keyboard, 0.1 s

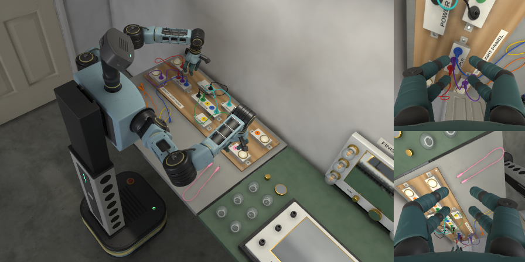R 228 1197 872, -5 99 13, -95 0 -31, 31, tips 19 -24 131, 19 24 131, -19 24 131, -19 -24 131. L 64 1333 1451, -9 99 6, -48 1 -88, 28, tips 19 22 131, 19 -22 131, -19 -22 131, -19 22 131. Base. Camera 1500, 6 79 61, 100 -7 0

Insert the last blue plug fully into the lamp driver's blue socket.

L> a1 r3 s3 k2 e2 l3
